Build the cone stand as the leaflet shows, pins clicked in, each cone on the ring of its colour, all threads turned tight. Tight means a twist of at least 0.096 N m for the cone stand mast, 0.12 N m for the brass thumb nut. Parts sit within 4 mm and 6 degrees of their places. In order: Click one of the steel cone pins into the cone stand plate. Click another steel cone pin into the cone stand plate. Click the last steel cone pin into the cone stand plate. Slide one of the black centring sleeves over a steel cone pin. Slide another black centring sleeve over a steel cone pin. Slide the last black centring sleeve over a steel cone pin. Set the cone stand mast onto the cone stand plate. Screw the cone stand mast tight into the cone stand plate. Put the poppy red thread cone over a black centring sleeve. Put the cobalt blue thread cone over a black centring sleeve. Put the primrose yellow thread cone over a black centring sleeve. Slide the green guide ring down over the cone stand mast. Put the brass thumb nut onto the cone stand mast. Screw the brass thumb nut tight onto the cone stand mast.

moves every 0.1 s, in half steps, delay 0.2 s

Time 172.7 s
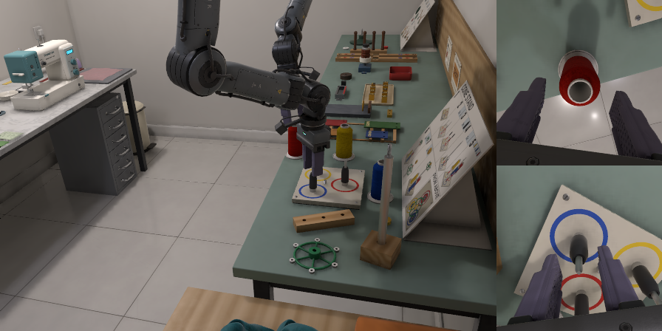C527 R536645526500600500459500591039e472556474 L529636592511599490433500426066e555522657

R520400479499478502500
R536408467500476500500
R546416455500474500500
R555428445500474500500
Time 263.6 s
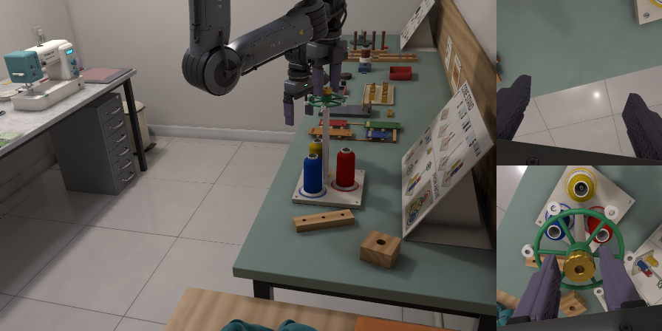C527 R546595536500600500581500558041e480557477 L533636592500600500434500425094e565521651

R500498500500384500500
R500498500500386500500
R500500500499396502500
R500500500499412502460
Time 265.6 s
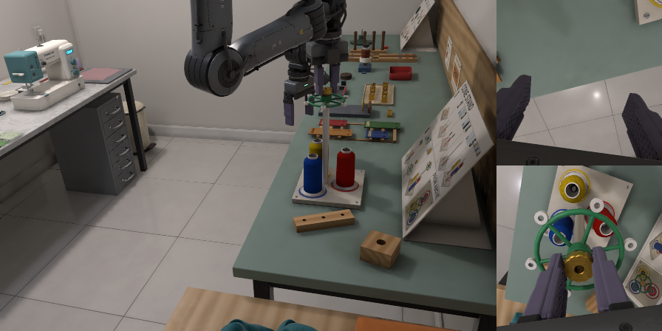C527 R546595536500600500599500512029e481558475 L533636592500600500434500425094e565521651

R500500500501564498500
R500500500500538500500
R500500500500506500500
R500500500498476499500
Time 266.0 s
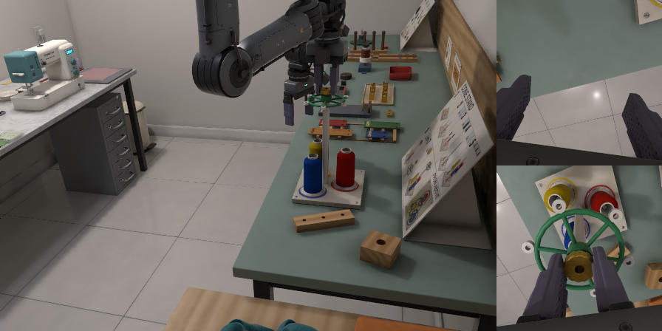C527 R546595536500600500589500454029e486558471 L533636592500600500434500425094e565521651

R501500498500446500500e484500512
R500500500500422500500
R498500501500402500500
R500500500500390500500
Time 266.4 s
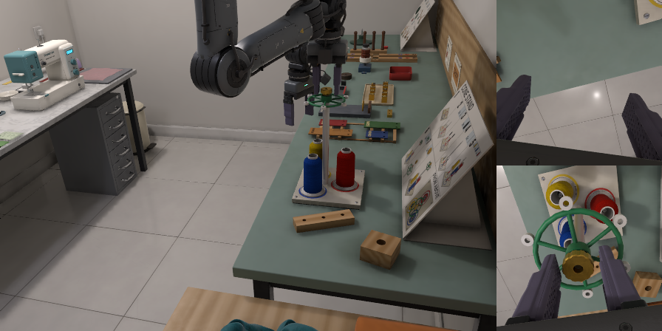C527 R546596536500600500598500479041e484558472 L533636592500600500434500425094e565521651

R500500500500386500500e475500530
R500500500500384500500
R500500500500384500500
R500500500500384500500
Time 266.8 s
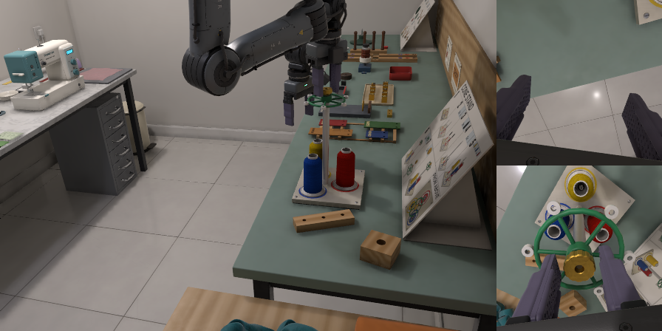C527 R546595536500600500581500558041e480558477 L533636592500600500434500425094e565521651

R500500500498384499500
R500500500498386499500e488494536
R500500500499396502500
R499500502499412502460
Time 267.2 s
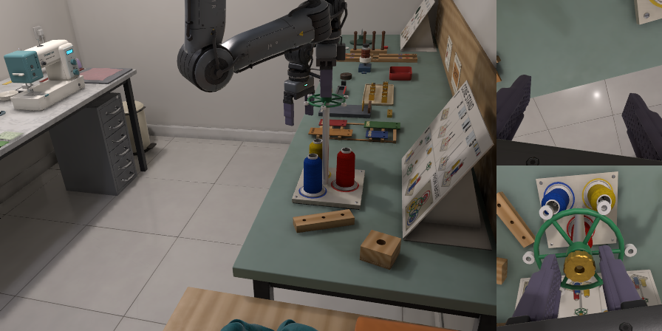C527 R546596536501600500505500600041e476557483 L533636592500600500434500425094e566521651

R500500500500436500500
R501500498500462500500
R500500500500496500500
R500500500500524500500
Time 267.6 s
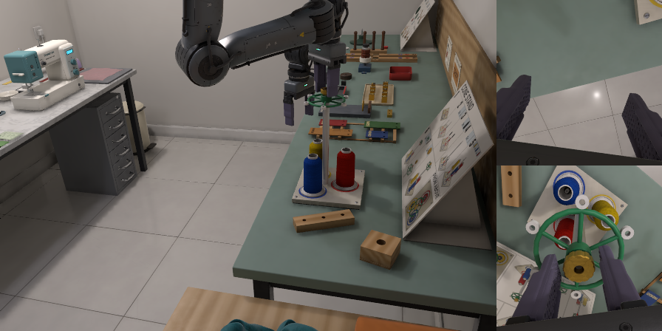C527 R546596536500600500449500586036e474556490 L533636592500600500434500425094e565521651

R500500500500554500500
R500500500500578500500
R500500500500598500500
R500500500500610500500
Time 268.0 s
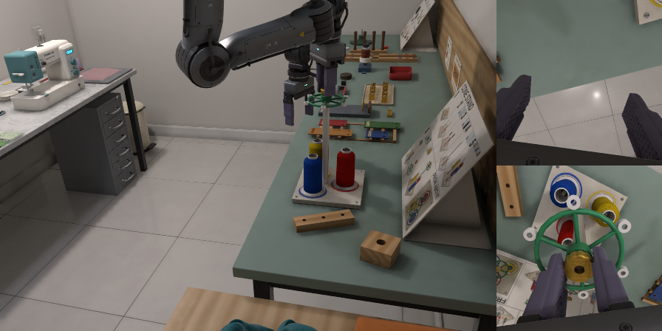C527 R546596536500600500473500596029e474556488 L533636592500600500434500425094e565521651

R502500501500614500500e514504473
R500500500500616500500
R500500500501616498500
R500500500499616498500
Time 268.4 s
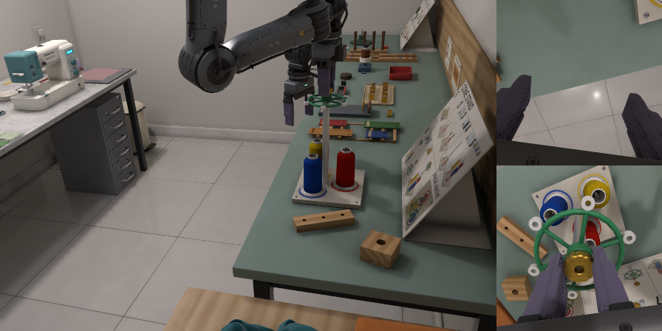C527 R546596536500600500554500584029e477557482 L533636592500600500434500425094e565521651

R500500500500618500500e520502474
R501500498500614500500
R500500500500604500500
R500500500500588500512
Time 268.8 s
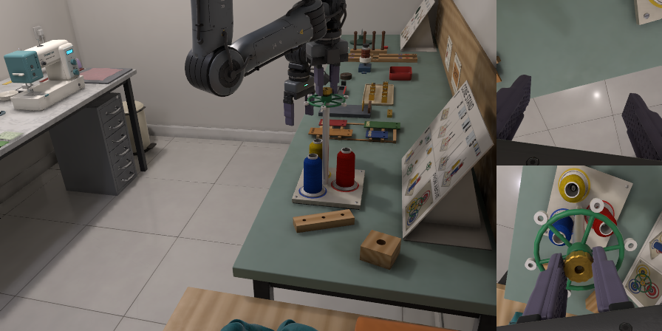C527 R546596536500600500599500511029e481558475 L533636592500600500434500425094e565521651

R500500500500564500500
R500500500500540500500
R500500500500518500500
hold
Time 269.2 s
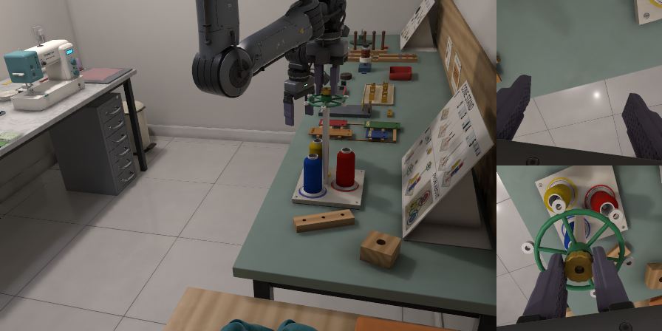C527 R546596536500600500589500454034e485558471 L533636592500600500434500425094e566521651

hold
hold
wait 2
R500500500500488500500
R500500500500470500500
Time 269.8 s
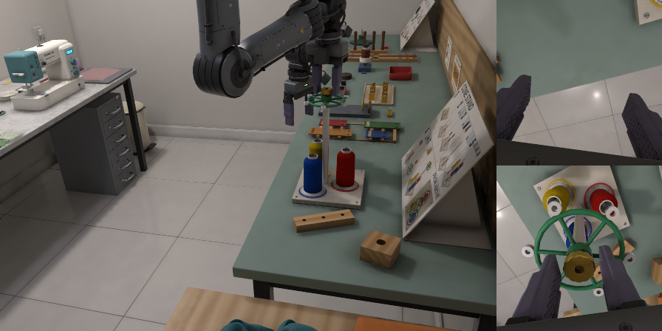C527 R546596536500600500587500450041e486558471 L533636592500600500434500425094e566521651

R500500500500446500500e484500512
R498500499500422500500
R498500499500402500500
R500500500500390500500
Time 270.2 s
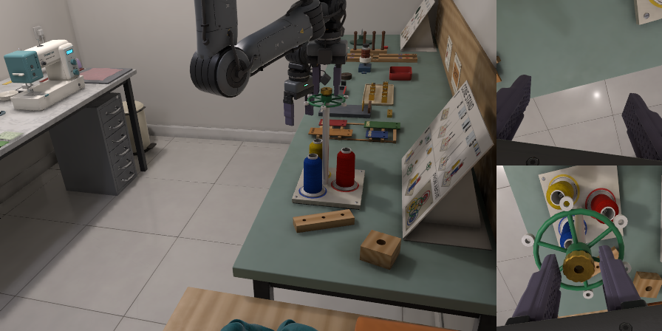C527 R546596536500600500598500479041e484558472 L533636592500600500434500425094e565521651

R502500501500386500500
R500500500500384500500e479498531
R500500500500384500500
R500500500500384500500
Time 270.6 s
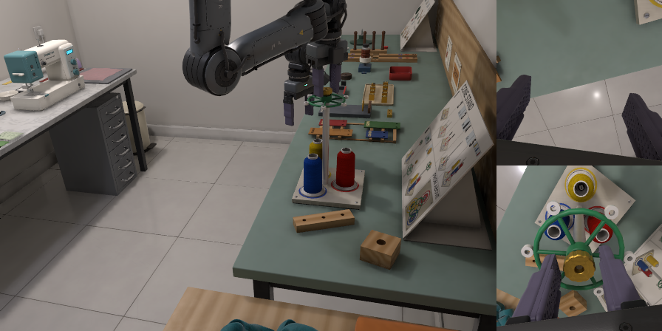C527 R546596536500600500581500559041e480558477 L533636592500600500434500425094e565521651

R500500500500384500500
R500500500500386500500e486496536
R500500500498398499500
R500500500498412499460
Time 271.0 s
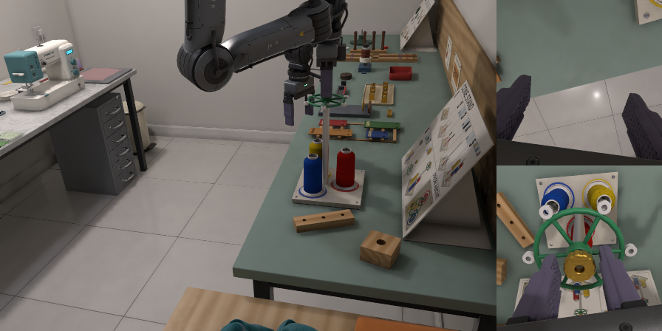C527 R546596536500600500505500600041e476557483 L533636592500600500434500425094e565521651

R500500500500436500500
R499500502500464500500
R500500500500494500500
R500500500500522500500
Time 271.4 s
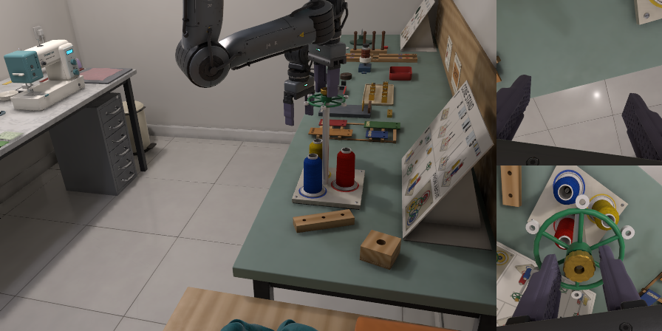C527 R546596536501600500450500586036e474556489 L533636592500600500434500425094e566521651

R500500500500554500500e503502490
R500500500500578500500
R500500500500598500500
R500500500500610500500
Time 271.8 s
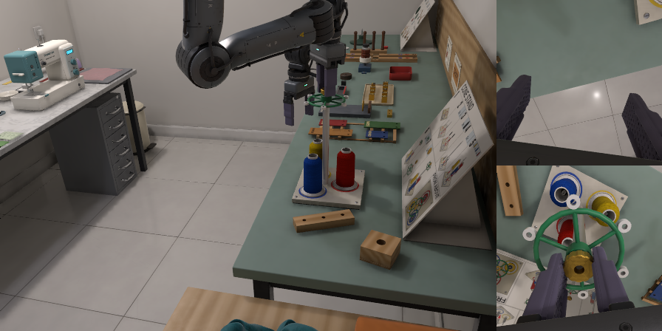C527 R546596536500600500473500596029e474556488 L533636592500600500434500425094e566521651

R500500500500614500500
R500500500500616500500
R500500500500616500500
R500500500501616498500e516500473
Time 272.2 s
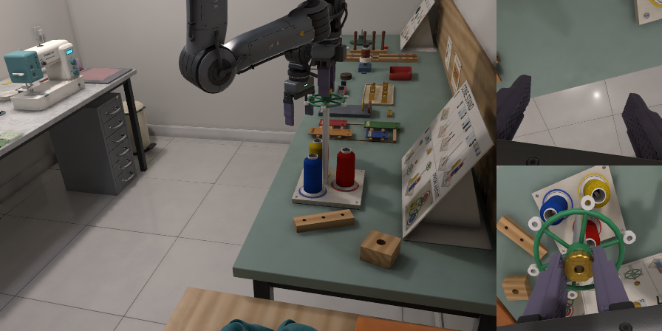C527 R546596536500600500553500584029e477557481 L533636592500600500434500425094e565521651

R500500500501616498500
R500500500500614500500
R500500500500604500500
R500500500501590498512
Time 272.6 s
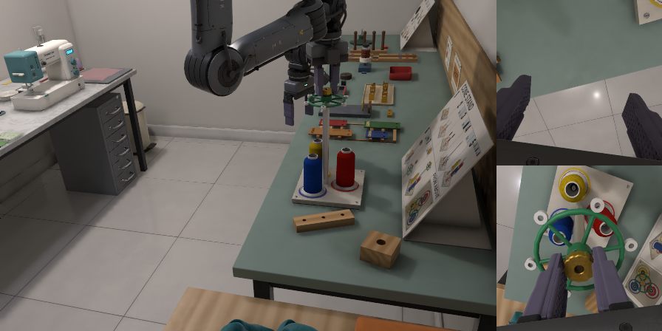C527 R546596536500600500599500512029e481558475 L533636592500600500434500425094e565521651

R500500500501564498500
R500500500500536500500
R500500500500506500500
R500500500498478499500
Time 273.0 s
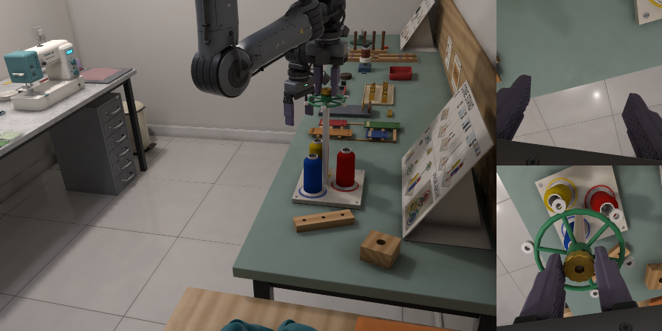C527 R546596536500600500589500455039e485558471 L533636592500600500434500425094e565521651

R500500500498446499500
R500500500500422500500
R500500500500402500500e472500525
R500500500500388500500
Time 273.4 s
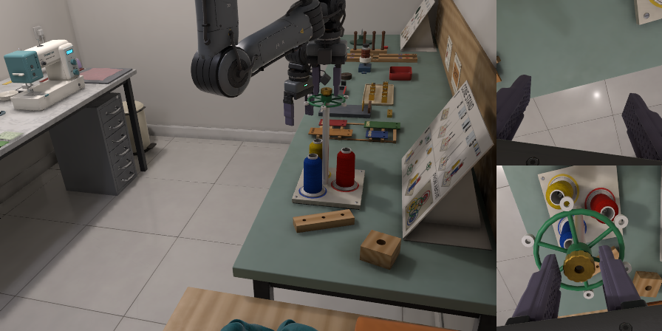C527 R546596536500600499598500479041e485558471 L533636592500600500434500425094e565521651

R500500500500384500500
R500500500500384500500
R500500500500384500500
R500500500499384502500
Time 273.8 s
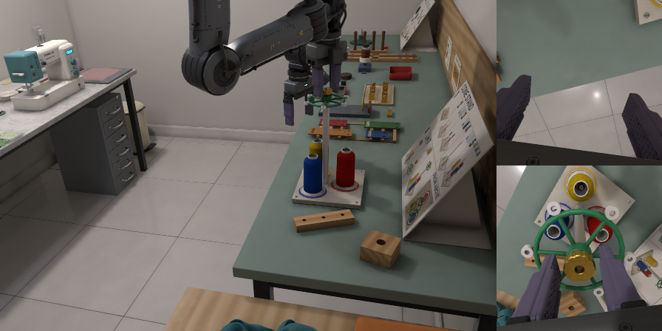C527 R546596536501600500581499559041e479557477 L533636592500600500434500425094e565521651

R500500500498384501500
R500500500500386500500
R500500500500398500500e486496534
R500500500500412500460
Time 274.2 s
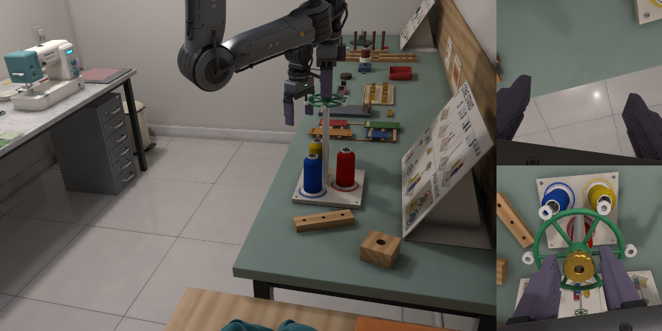C527 R546596536500600500505500600041e476557483 L533636592500600500434500425094e565521651

R500500500500436500500
R500500500500462500500
R500500500498494499500
R500500500500524500500
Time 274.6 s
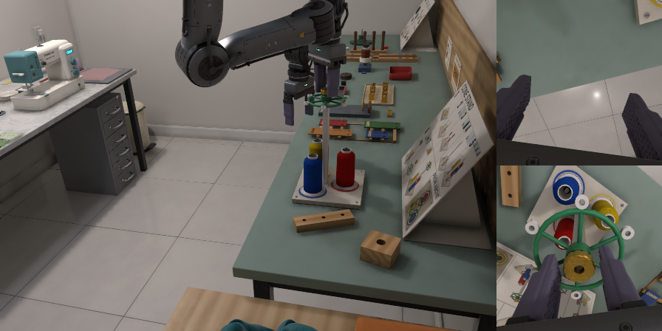C527 R546596536500600500449500586041e474556489 L533636592500600500434500425094e565521651

R500500500500554500500
R500500500500578500500
R500500500500598500500
R500500500500610500500e509502474
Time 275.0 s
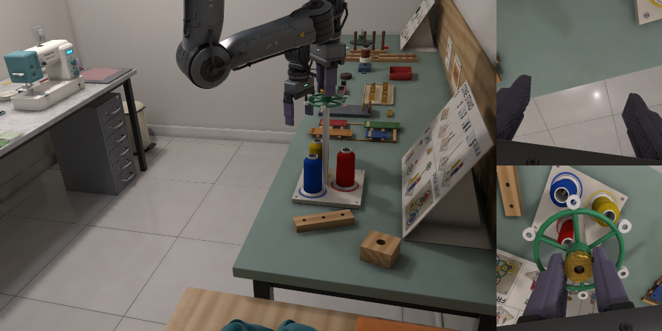C527 R546596536500600500473500596029e475556488 L533636592500600500434500425094e566521651

R500500500500616500500
R500500500500616500500
R500500500501616498500
R500500500501616498500
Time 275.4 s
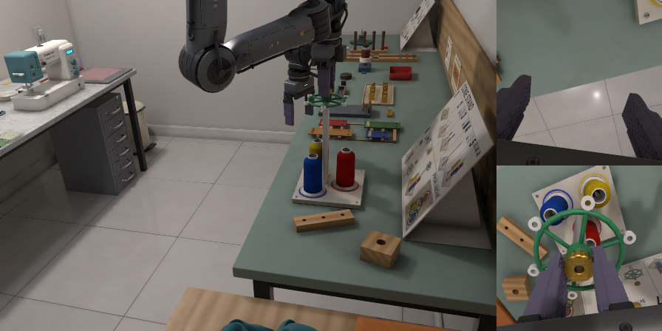C527 R546596536500600500554500584029e477557482 L533636592500600500434500425094e565521651

R500500500500616500500
R500500500500614500500e519502478
R500500500501604498500
R500500500501588498512
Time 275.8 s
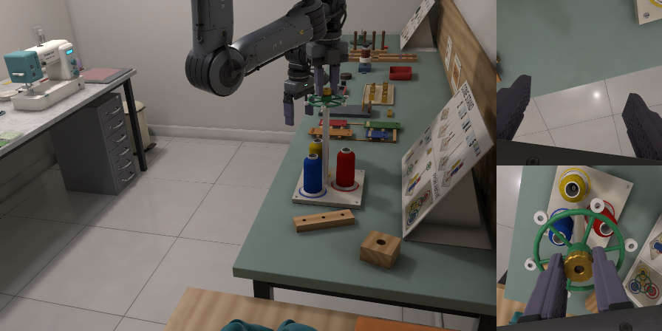C527 R546596536500600500599500512029e482557475 L533636592500600500434500425094e565521651

R500500500500564500500
R500500500500540500500
R500500500500520500500
hold
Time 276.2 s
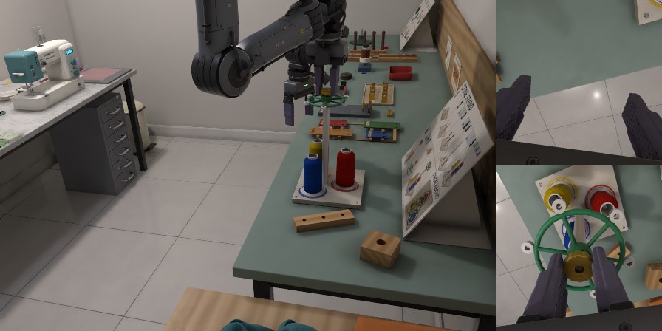C527 R546596536500600500589500454029e485558471 L533636592500600500434500425094e566521651

hold
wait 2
R500500500500486500500
R500500500500470500500
R500500500500446500500
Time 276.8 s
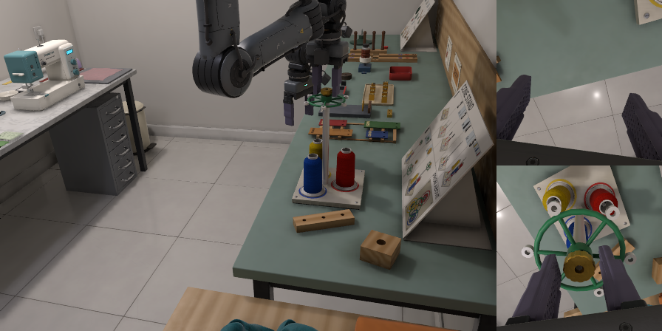C527 R546596536500600500586500450041e486558471 L533636592500600500434500425094e565521651

R500500500500422500500
R500500500500402500500e477500523
R500500500500390500500
R498500499500386500500
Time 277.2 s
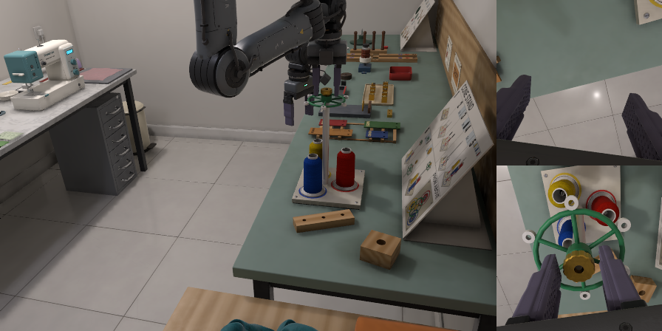C527 R546596536500600500599500487041e484558473 L533636592500600500434500425094e565521651

R500500500500384500500
R500498500500384500500e481498532
R500500500500384500500
R499500502500384500500
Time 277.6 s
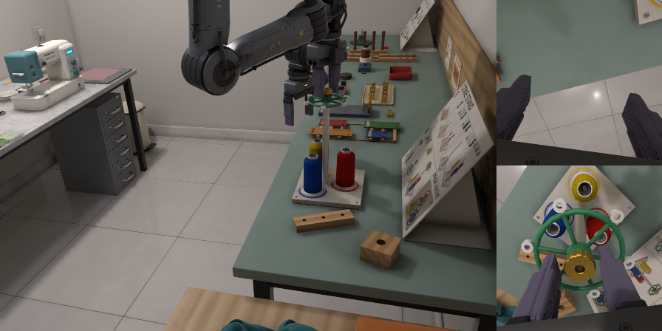C527 R546596536500600500574500567041e479557478 L533636592500600500434500425094e565521651

R500500500500386500500
R500500500500396500500e488494534
R500500500498412499460
R500500500498436499500
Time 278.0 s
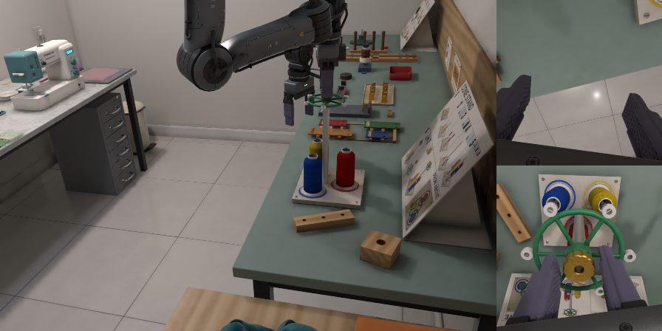C527 R546596536500600500495500600041e475557485 L533636592500600500434500425094e566521651

R500500500500462500500
R500500500500494500500
R500500500500524500500
R500500500500554500500
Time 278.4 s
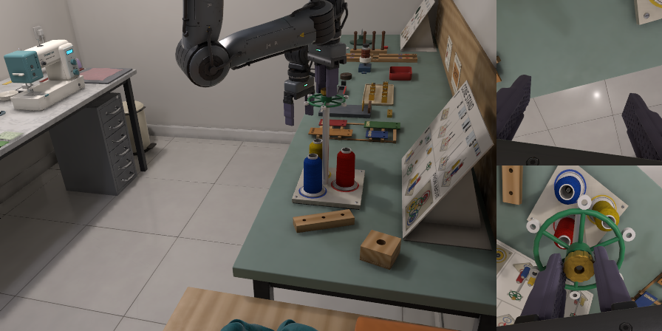C527 R546596536501600500447500585029e474556489 L533636592500600500434500425094e565521651

R500500500500578500500
R500500500500598500500e508504477
R500500500500612500500
R500500500500616500500
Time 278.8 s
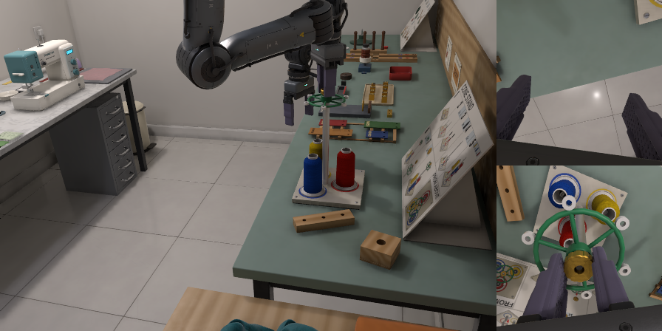C527 R546596536500600500481500598029e475557486 L533636592500600500434500425094e565521651

R500500500500616500500
R500500500500616500500
R500500500501618498500
R501500498501618498500e518500474
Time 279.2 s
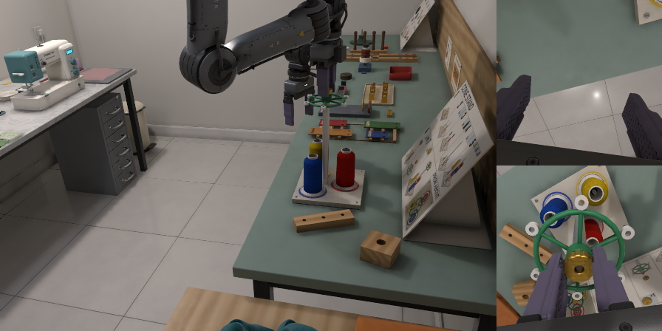C527 R546596536500600500562500578029e478557480 L533636592500600500434500425094e565521651

R501500498500616500500
R500500500502606501500
R500500500500590500500
R499500502500566500500
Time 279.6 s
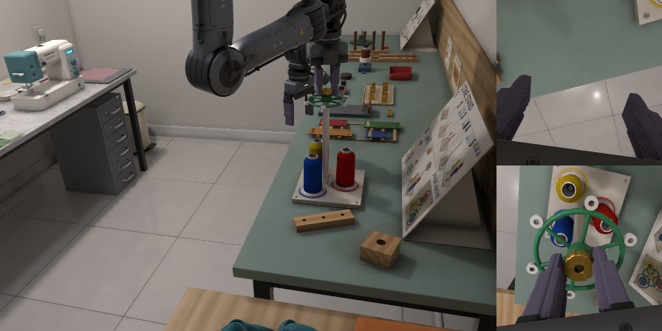C527 R546596536500600500600500502030e482558474 L533636592500600500434500425094e565521651

R500500500500542500500
R500500500500526500500
R500500500500516500500
R500500500500510500500
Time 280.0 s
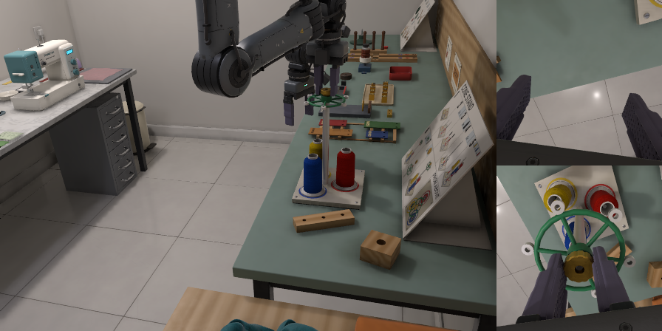C527 R546596536500600500588500452029e485558471 L533636592500600500434500425094e565521651

R500500500500510500500
R500500500500510500500e511500491
R500500500500508500500
hold
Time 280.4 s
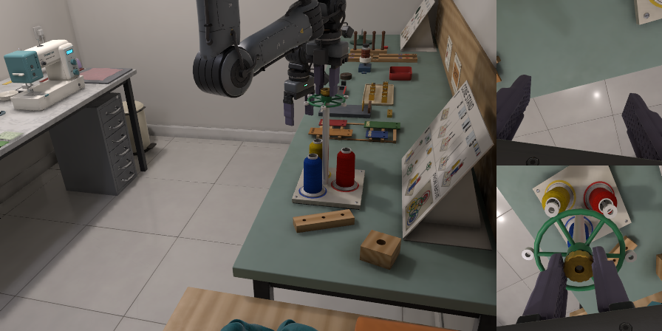C527 R546596536500600500583500444029e486558470 L533636592500600500434500425094e565521651

hold
R500500500500502500515
hold
hold
hold
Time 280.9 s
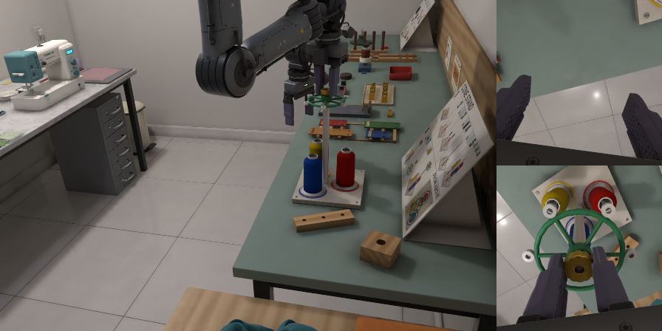C527 R546596536500600500581500442029e487558469 L533636592500600500434500425094e565521651

hold
hold
R500486494
R500470485500500500540
